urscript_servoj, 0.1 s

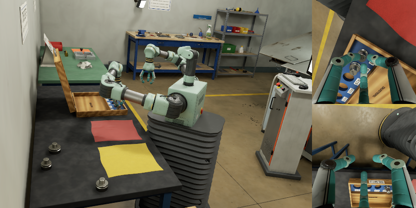R joints 119 60 -95 108 -118 132 77, 420 -334 150, 0 0 -100, -25 97 0, 50, tips 0 -33 147, 28 16 146, -29 17 147. L joints 98 16 -84 90 -117 122 135, 471 26 72, -13 -3 -99, -21 98 0, 21, tips 0 17 146, 16 -9 147, -16 -10 146. Torso joints 245. Base. Camera -331 1560 761, 31 -88 -36, -92 -37 10
servoj([2.0856, 1.0508, -1.6648, 1.8916, -2.0517, 2.2975, 1.3484]) # right
rq_move(166) # right
set_thumb([0.000, -0.033, 0.147]) # right
set_index([0.028, 0.016, 0.146]) # right
set_middle([-0.029, 0.017, 0.147]) # right
servoj([1.7087, 0.2875, -1.4581, 1.5758, -2.0478, 2.1367, 2.3648]) # left
rq_move(218) # left
set_thumb([0.000, 0.017, 0.146]) # left
set_index([0.016, -0.009, 0.147]) # left
set_middle([-0.016, -0.010, 0.146]) # left
set_torso([0.245])
set_base([0.000, 0.000, 0.0000])

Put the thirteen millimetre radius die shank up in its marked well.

servoj([2.0861, 1.0493, -1.6638, 1.8934, -2.0514, 2.2981, 1.3512]) # right
set_index([0.029, 0.017, 0.147]) # right
servoj([1.7851, 0.4387, -1.4827, 1.6640, -2.0264, 2.1846, 2.2793]) # left
rq_move(201) # left
set_thumb([0.000, 0.025, 0.146]) # left
set_index([0.023, -0.013, 0.146]) # left
set_middle([-0.023, -0.014, 0.146]) # left
set_base([0.000, 0.000, -0.0002])
